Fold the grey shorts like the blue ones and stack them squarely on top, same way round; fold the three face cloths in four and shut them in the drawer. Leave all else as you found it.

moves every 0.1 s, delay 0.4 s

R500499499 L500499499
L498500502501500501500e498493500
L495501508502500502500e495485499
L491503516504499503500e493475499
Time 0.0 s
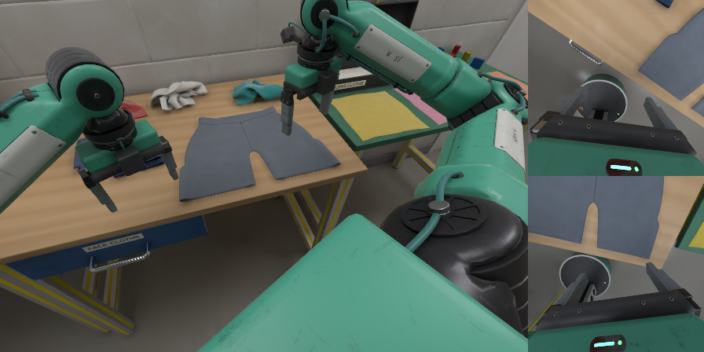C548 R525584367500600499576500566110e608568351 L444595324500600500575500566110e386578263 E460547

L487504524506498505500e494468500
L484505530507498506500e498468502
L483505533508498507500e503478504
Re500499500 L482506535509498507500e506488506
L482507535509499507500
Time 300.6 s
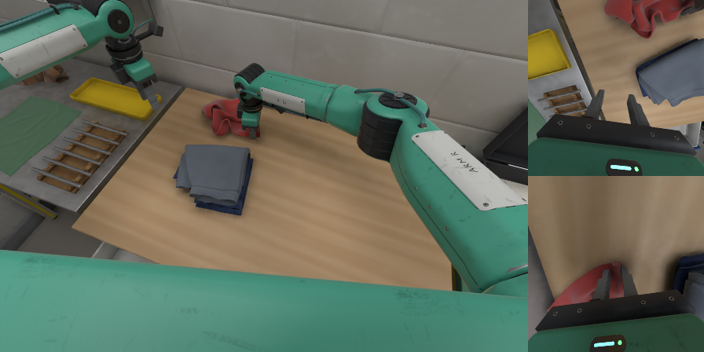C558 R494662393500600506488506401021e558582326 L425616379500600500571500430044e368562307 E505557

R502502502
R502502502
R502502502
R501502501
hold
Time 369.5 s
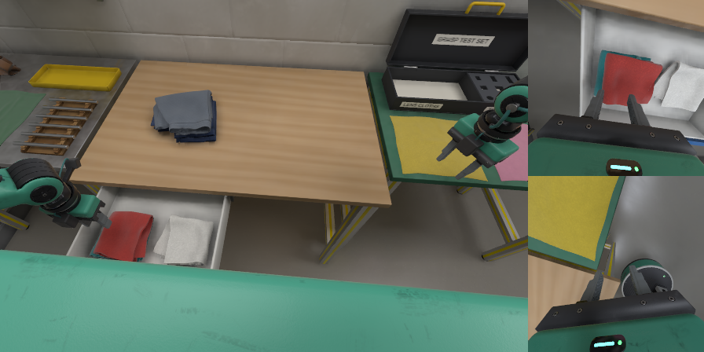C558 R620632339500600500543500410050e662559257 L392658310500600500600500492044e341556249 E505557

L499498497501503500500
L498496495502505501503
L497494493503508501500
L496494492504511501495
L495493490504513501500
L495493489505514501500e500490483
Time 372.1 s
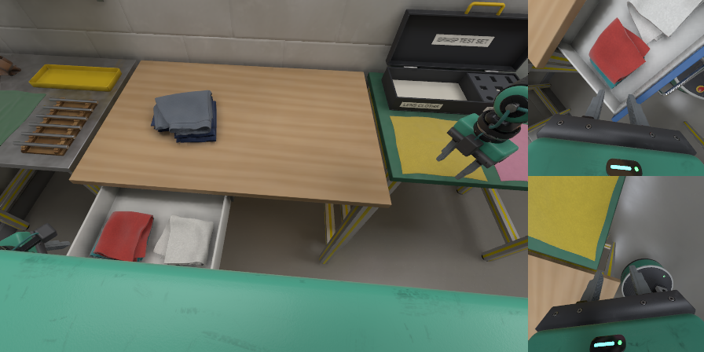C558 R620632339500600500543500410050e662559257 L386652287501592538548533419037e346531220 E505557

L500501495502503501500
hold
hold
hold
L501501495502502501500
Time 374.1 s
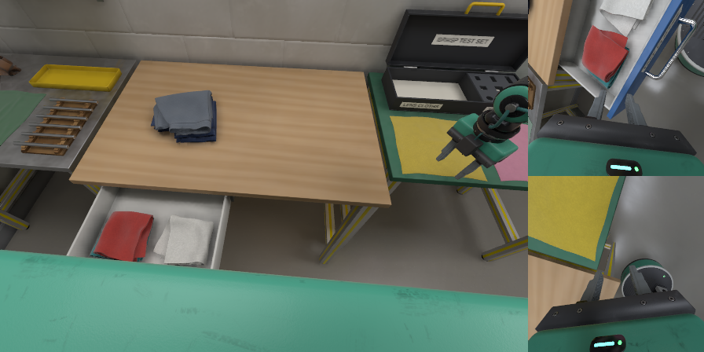C558 R620632339500600500543500410050e662559258 L387656275504583555521554418037e353538195 E505557

L503506488502503503500e498499503
L502506488502503503500e478485542
L504506489503503502500e464482580
L509506492504503501503e468494579
L510507493504503500500e479507561
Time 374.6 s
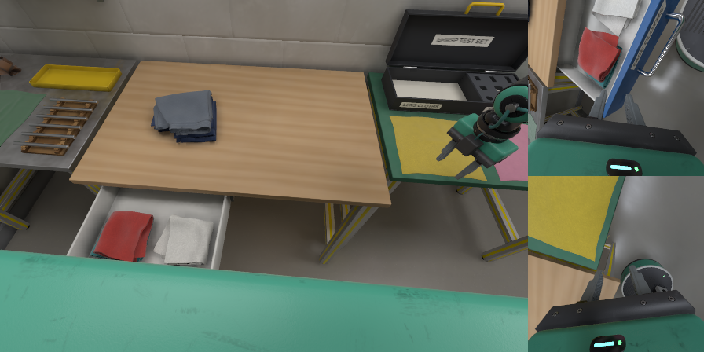C558 R620632339500600500543500410050e662559258 L389659269504581559515558420034e358543185 E505557

L508506490504503501495e486513549
L512508489504504503500e487524557
L517512489505504503500e488539567
L522516491504504503500e494553564
L526516491504503503500e501558557
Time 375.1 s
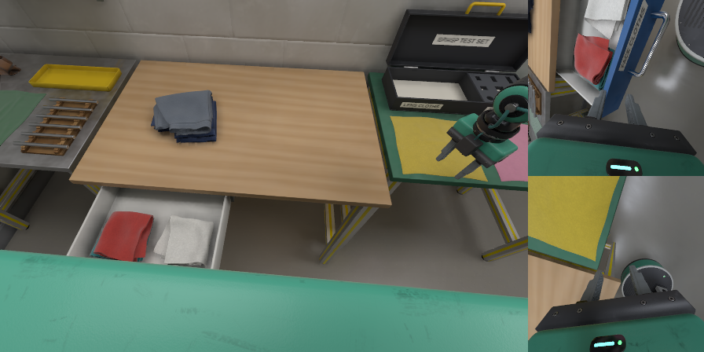C558 R620632339500600500543500410050e662559257 L392662264505578563509562422037e346539215 E505557

L528516492503503503500e507560544
L529516493503502502500e510557531
L528516496502501502500e511550519
L526516499502501501500e511542511
L519513501501501501500e509529505
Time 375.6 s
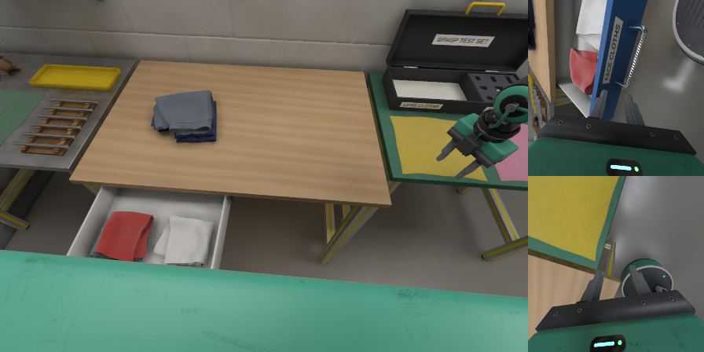C558 R620632339500600500543500410050e662559257 L402669259506573568500568427032e341560246 E505557

L514510502e506519502
L508505501
hold
L500500500
hold
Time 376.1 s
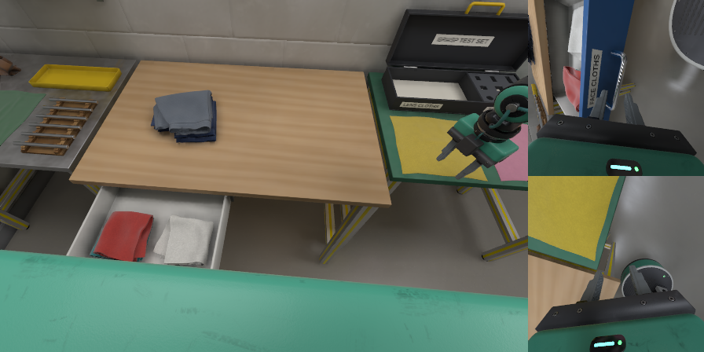C558 R620632339500600500543500410050e662559257 L415677258506570571496571430032e346585256 E505557

hold
hold
L500502501
L500505504e499500498
L500508508501501500500e499500495
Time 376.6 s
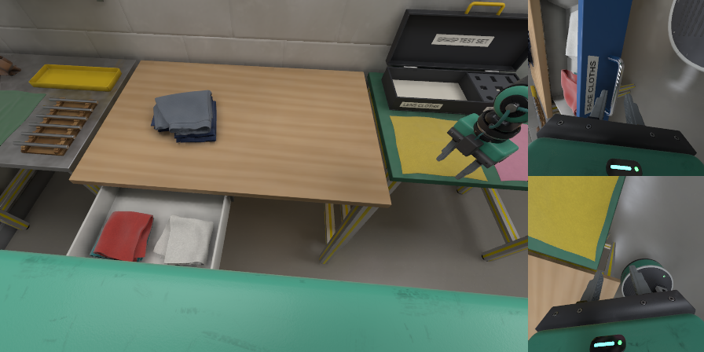C558 R620632339500600500543500410050e662559257 L417679259506570571495571430032e347588256 E505557

L500510510e499500495
L501511511e500502496
L501511510
L501509508
L501506506
hold
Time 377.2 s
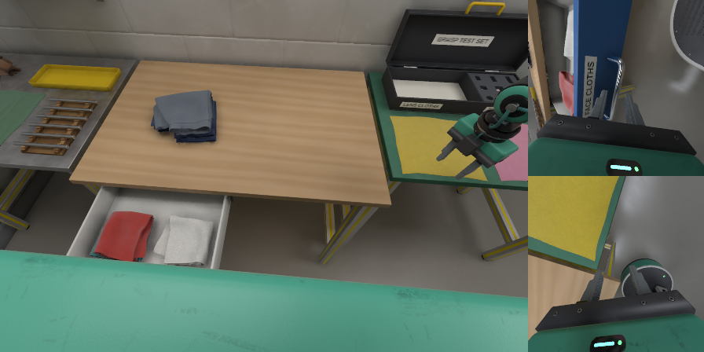C558 R620632339500600500543500410050e662559257 L417682262506570571495572430032e347588255 E505557

L500500500
hold
hold
L499500500500500500468
hold
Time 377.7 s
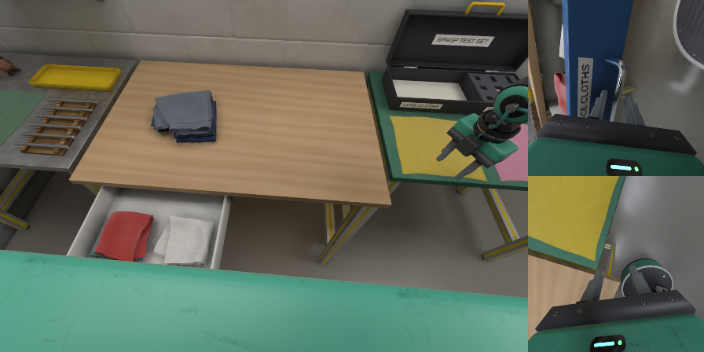C558 R620632339500600500543500410050e662559257 L418686266506570571495571430032e348590255 E505557

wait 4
L500499501
L501499505
L501499510
L502499516
L502499519
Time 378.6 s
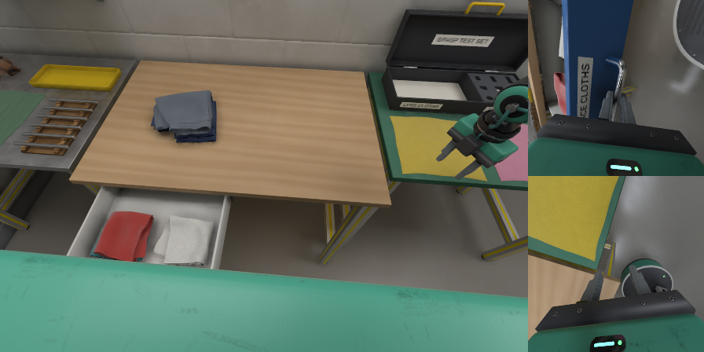C558 R620632339500600500543500410050e662559257 L418686266506570571495571430012e348590255 E505557

L502499521
L502499522
L502499523
L502499522
L502499522
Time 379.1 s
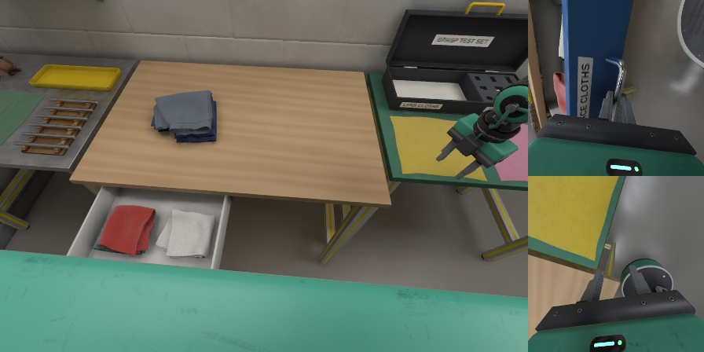C558 R620632339500600500543500410050e662559258 L418686271506570571495571430012e348588256 E505557

L502499521
L502499522
L502499522
L502499522
L502499521
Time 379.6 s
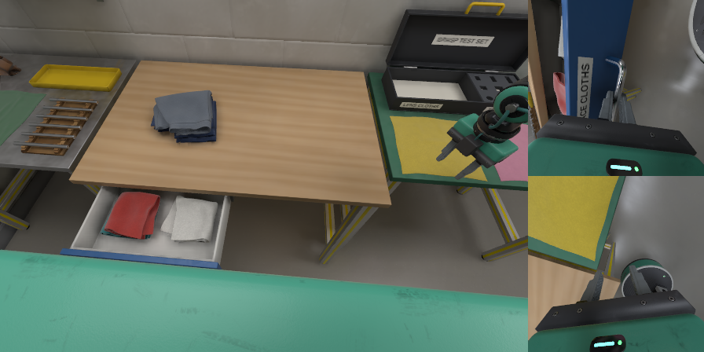C558 R620632339500600500543500410050e662559257 L419686284506571571495571430012e347587258 E505557

L502499521
L502499522
L502499522
L502499522
L502499522
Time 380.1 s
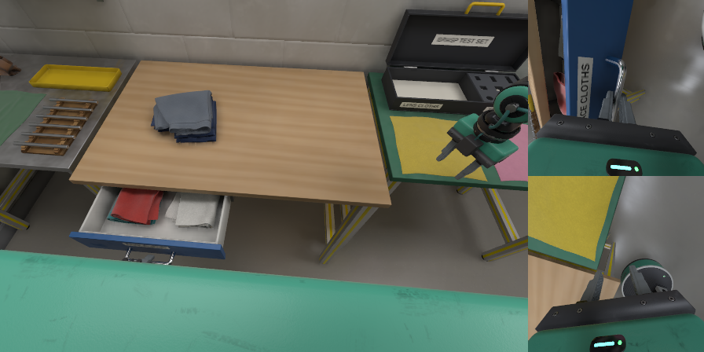C558 R620632339500600500543500410050e662559257 L420686296506571571495571430012e348586261 E505557

L502499522
L502499521
L502499522
L502499522
L502499522
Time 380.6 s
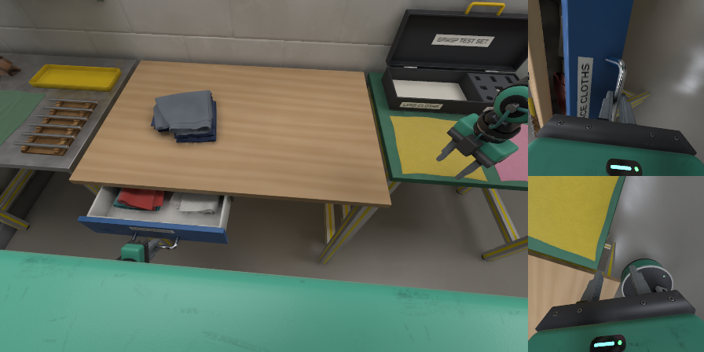C558 R620632339500600500543500410050e662559257 L421686307506571571495571430012e348586264 E505557

L502499521
L502499520
L502499520
L502499517
L501499512
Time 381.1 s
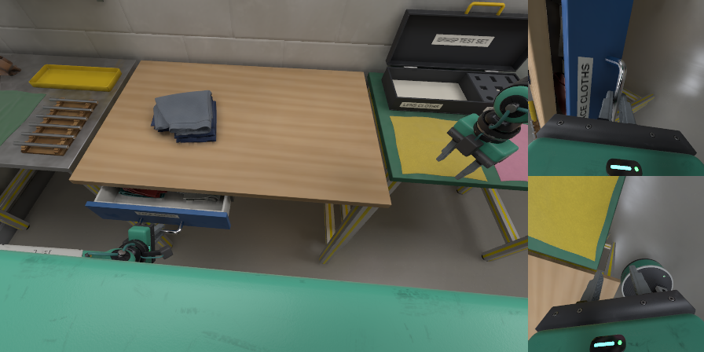C558 R620632339500600500543500410050e662559257 L422686319506570571495571430012e350587267 E505557

L501499507
hold
L500499501
hold
hold
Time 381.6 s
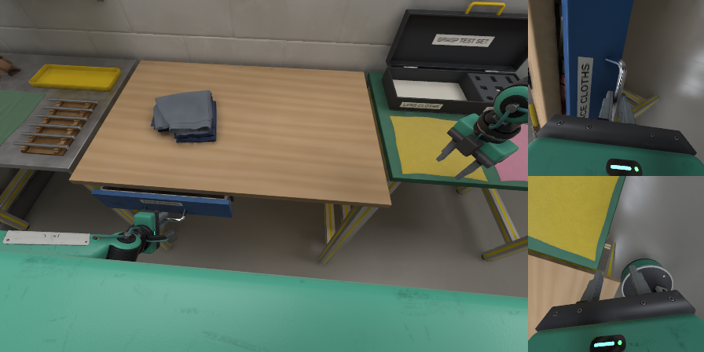C558 R620632339500600500543500410050e662559257 L423686328506570571495571430012e351588270 E505557

L500499501
L500499503
L501499505
L501499506
L501499506
L501499505
L501499504
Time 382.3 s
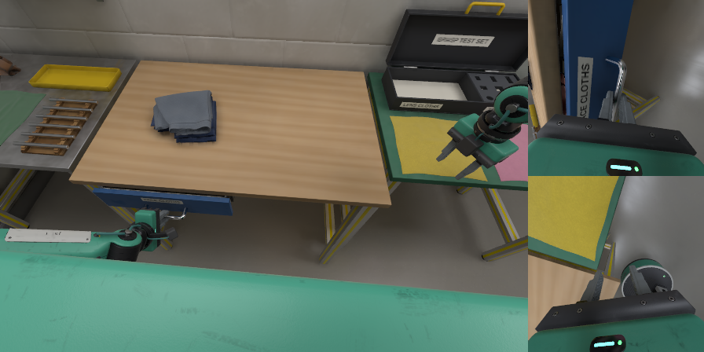C558 R620632339500600500543500410050e662559257 L423686330506570571495571430012e351588271 E505557

L501499504
L501499503
L500499502
L500499501
L500499501
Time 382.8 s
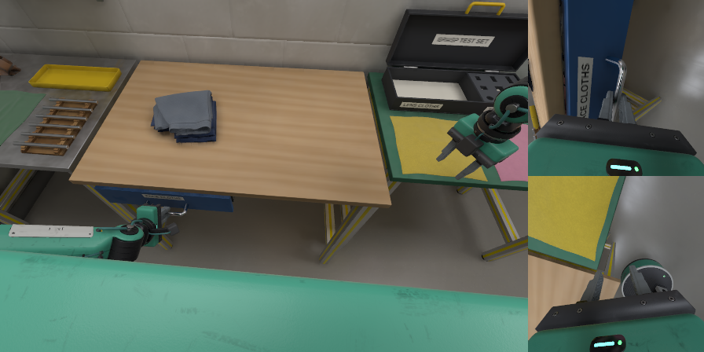C558 R620632338500600500543500410050e662559257 L423686333506570571495571430012e352588272 E505557

L500499501
L501499501
L501499502
L501499502
L501499503
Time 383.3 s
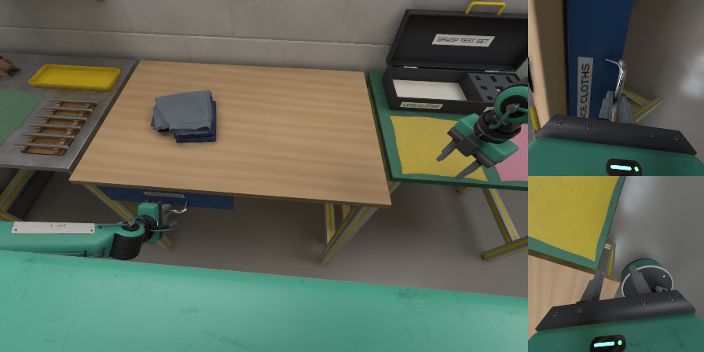C558 R620632338500600500543500410050e662559257 L423686335506570571495571430012e352589272 E505557

hold
L501499504
L501499505
L500499500
hold
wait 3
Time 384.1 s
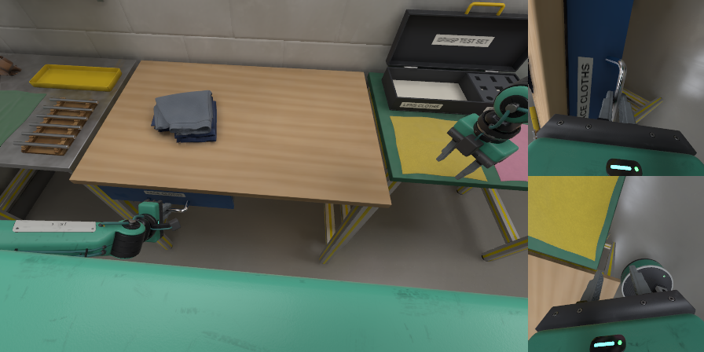C558 R620632339500600500543500410050e662559257 L423686336506570571495571430012e352589273 E505557

hold
L501499500501500500520
hold
hold
hold
hold
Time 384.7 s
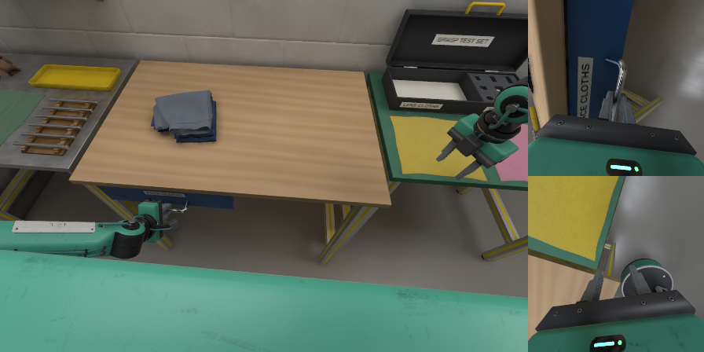C558 R620632338500600500543500410050e662559257 L423686336506570571495571430012e352589273 E505557

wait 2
L499499499
L499495496
L499491492
L498487486
L497484482499500500505
L497482480498500500500
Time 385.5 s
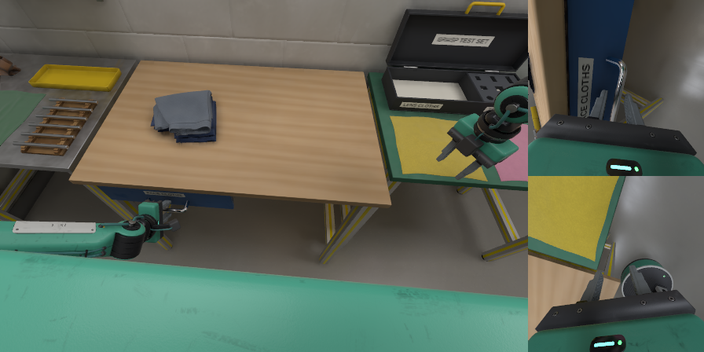C558 R620632338500600500543500410050e662559257 L423686336506570571495572430032e352589273 E505557

L496481479498500500505
L493482479498499499500
L490483479497498499504
L487483479496498499500
L484484479496498499503
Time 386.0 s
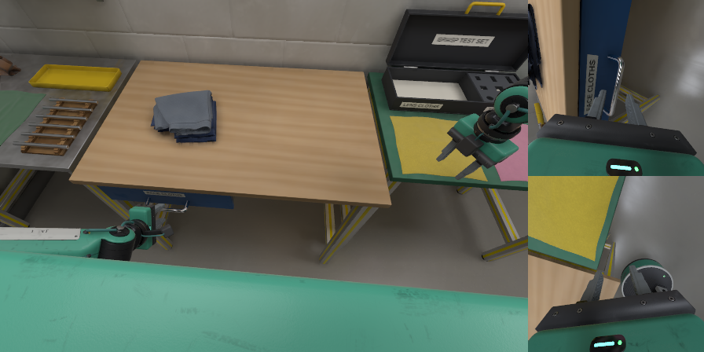C558 R620632338500600500543500410050e662559257 L422678327506571570495570429038e349584268 E505557

L482485479496499499500
L480486480497499499504
L479487482497498499500
L480488483497498499500
L483491487497499499500
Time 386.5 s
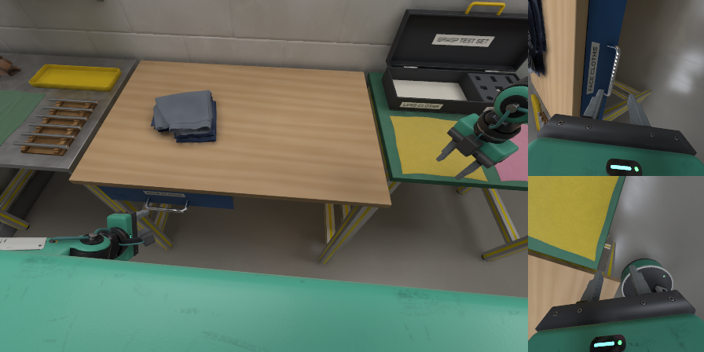C558 R620632338500600500543500410050e662559257 L417670318505575566498566425045e344572259 E505557

L487494491
L493497495
L498499498500500500504
hold
L500499499500500500497
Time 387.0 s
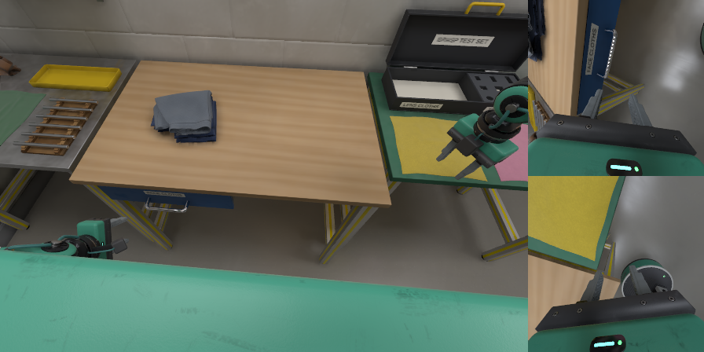C558 R620632339500600500543500410050e662559257 L406663308505579561502561421049e341558248 E505557

hold
hold
hold
hold
hold
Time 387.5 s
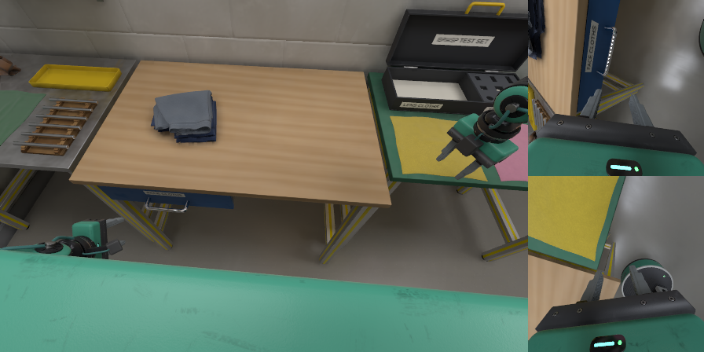C558 R620632339500600500543500410050e662559257 L405663307505579561502561421050e341556246 E505557

hold
hold
hold
hold
hold
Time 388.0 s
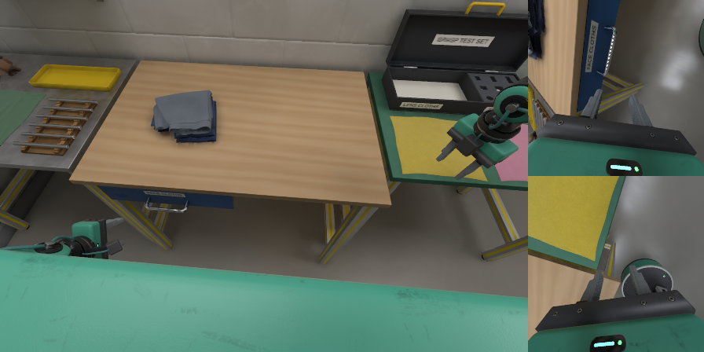C558 R620632339500600500543500410050e662559257 L405663307505579561502561421050e341556246 E505557

hold
hold
hold
hold
hold
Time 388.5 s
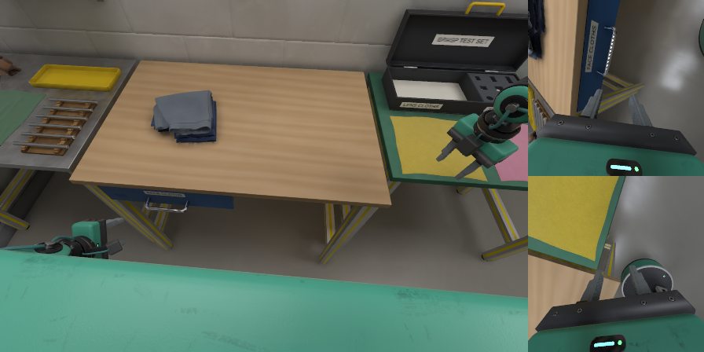C558 R620632339500600500543500410050e662559257 L405663307505579561502561421050e341556246 E505557

done
